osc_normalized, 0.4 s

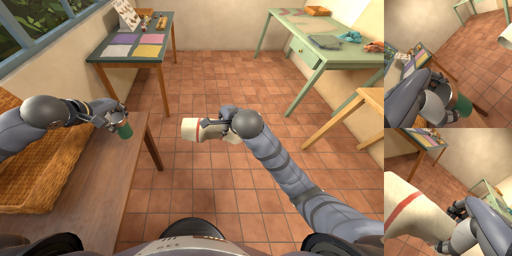R 493 -121 212, 18 -1 -98, 98 0 18, 52, tips 15 8 124, 21 75 126, 3 75 126, -13 72 121, -28 69 109. L 463 259 263, 14 -4 -99, -96 25 -14, 48, tips 15 -14 125, 21 -76 125, 4 -76 125, -13 -70 122, -27 -72 109. Base. Head 0 52. Camera 125 0 664, 62 0 -79, 0 -100 0

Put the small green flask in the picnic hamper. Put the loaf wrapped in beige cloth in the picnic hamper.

[0.000, 0.000, 0.000, 0.000, 0.000, 0.000, 0.21, 0.000, 0.000, 0.000, 0.000, 0.000, 0.000, 0.000, 0.000, 0.000, 0.000, 0.000, 0.000, 0.000, 0.000, 0.000, 0.000, 0.000, 0.000, 0.000, 0.000, 0.000, 0.31, 0.000, 0.000, 0.000, 0.000, 0.000, 0.000, 0.000, 0.000, 0.000, 0.000, 0.000, 0.000, 0.000, 0.000, 0.000, 0.109, 0.000, 0.000, 0.000, 0.000]
